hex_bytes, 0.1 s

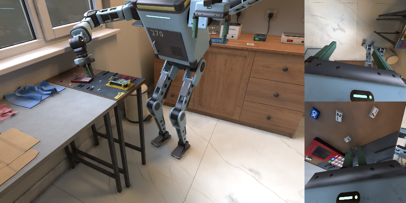R -407 511 1183, 26 96 -14, 63 -6 77, 14. L 214 194 790, 0 100 0, -76 0 65, 110. Base. Camera 1288, -1 52 85, 100 3 0

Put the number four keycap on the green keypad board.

800800800800800800E5D800800800800800800000800800800
